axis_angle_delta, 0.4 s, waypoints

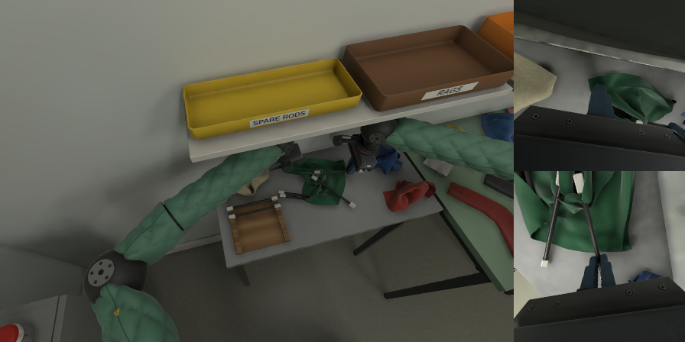R 780 -175 43, 0 6 -100, 98 -17 -1, 7. L 849 25 16, 12 -24 -96, 0 -97 24, 0. Base. Camera 417 211 748, 52 -9 -85, -21 -98 -3

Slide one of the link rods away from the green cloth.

right position: 0.0 -0.1 0.1; rotation: -0.98 0.11 0.19 0.1; gripper: 0.7
left position: 0.0 0.1 -0.5; rotation: 0.92 -0.39 0.02 0.2; gripper: 0.1
base: 0.0 0.0 0.0
